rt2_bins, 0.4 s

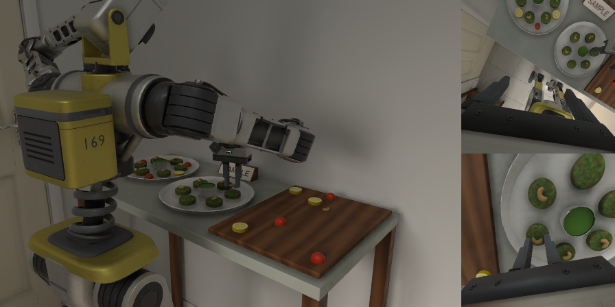R 442 -45 52, 0 -1 -100, -21 98 -1, 25. L 218 218 332, 14 3 -99, 20 -98 0, 110. Base. Camera -491 -678 462, 79 54 -27, 56 -83 0

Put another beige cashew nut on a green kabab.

0 128 128 119 127 129 127 163 128 128 128 128 128 128 0 128 128 128
